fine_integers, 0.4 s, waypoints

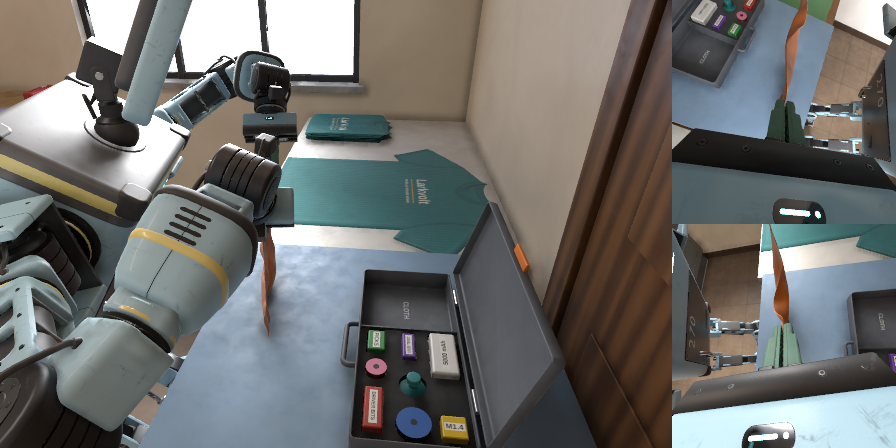R 384 -145 237, -1 71 -70, 100 0 -2, 2. L 389 84 234, -1 -70 -71, -100 2 0, 2. Base. Camera 458 -780 603, 6 86 -50, 100 -8 0
38422,-14539,23732,-17621,-17393,-7140,190,38919,8432,23434,17493,-17759,7158,184,0,0,0

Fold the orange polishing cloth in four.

44803,-14479,19344,-17632,-17397,-7159,190,45339,8504,19055,17527,-17742,7169,0,11,-13,-3
